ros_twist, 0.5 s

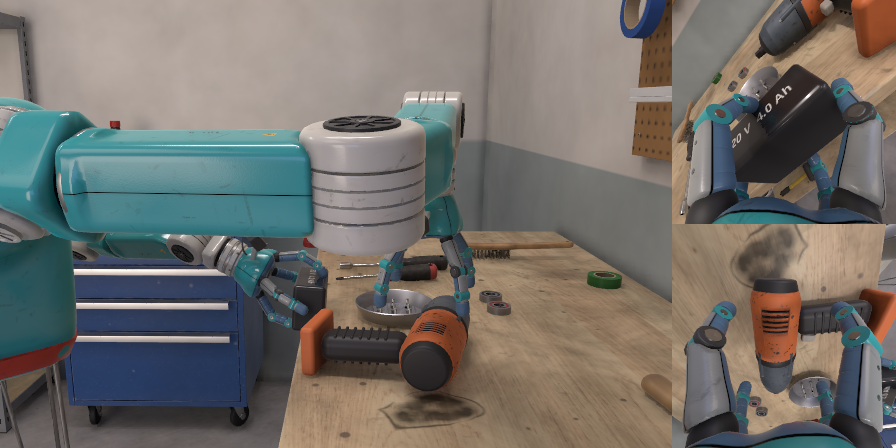R 476 -402 1015, 3 3 -100, 26 96 4, 125, tips 0 -70 123, 69 0 123, 0 69 124, -70 0 123. L 497 -150 940, 54 -72 -43, -78 -62 5, 119, tips 0 69 123, 44 0 123, 0 -63 124, -44 0 122. Camera -113 -848 1247, 68 71 -20, 72 -69 0

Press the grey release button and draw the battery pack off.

right_twist: {linear: {x: 0.006, y: -0.008, z: 0.000}, angular: {x: -0.05, y: 0.04, z: -0.04}}
right_gripper: {position: 0.126}
right_thumb: {thumb_x: 0.000, thumb_y: 0.000, thumb_z: 0.000}
right_index: {index_x: 0.000, index_y: 0.000, index_z: 0.000}
right_middle: {middle_x: 0.000, middle_y: 0.000, middle_z: 0.000}
right_ring: {ring_x: 0.000, ring_y: 0.000, ring_z: 0.000}
left_twist: {linear: {x: 0.000, y: 0.000, z: 0.000}, angular: {x: 0.00, y: 0.00, z: 0.00}}
left_gripper: {position: 0.104}
left_thumb: {thumb_x: 0.000, thumb_y: 0.000, thumb_z: 0.000}
left_index: {index_x: 0.000, index_y: 0.000, index_z: 0.000}
left_middle: {middle_x: 0.000, middle_y: 0.000, middle_z: 0.000}
left_ring: {ring_x: 0.000, ring_y: 0.000, ring_z: 0.000}
